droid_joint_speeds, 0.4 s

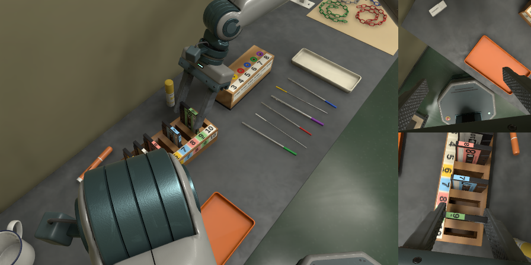R joints -37 106 23 106 108 -49 -23, 567 -490 105, 32 27 -91, 65 -76 0, 63. L joints 103 4 -80 75 -80 103 -107, 616 -69 282, 0 0 -100, 0 -100 0, 128. Torso joints 646. Camera 584 18 754, -5 -57 -82, -100 7 1

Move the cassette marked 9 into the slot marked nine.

[-0.06, 0.01, -0.01, 0.00, -0.01, 0.07, 0.00, 0.59, 0.00, 0.00, 0.00, 0.00, 0.00, 0.00, 0.00, 0.00, 0.000]
